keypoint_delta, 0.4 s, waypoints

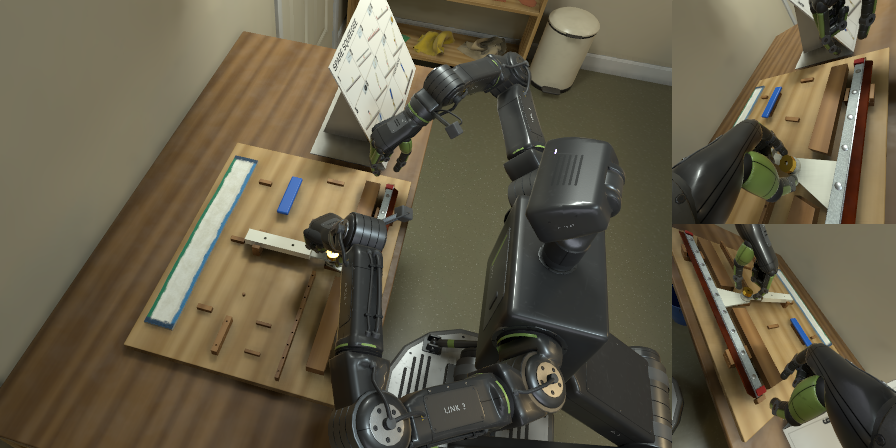R 147 860 817, 0 100 -1, -95 0 -31, 18, tips 15 24 124, 16 70 125, 6 43 74, -10 40 66, -21 39 60. L 27 882 603, 0 100 0, 52 0 -86, 18, tips 14 -24 124, 15 -69 126, 6 -44 70, -10 -40 64, -21 -39 57. Base. Camera 945, 3 79 61, 100 -4 0

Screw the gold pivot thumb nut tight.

R500500500495499499504499502t500500500i500500500m500499500r500500499l501500498 L499500500523500525479500475t500501500i499500500m500500503r500500501l500500503 B500500500
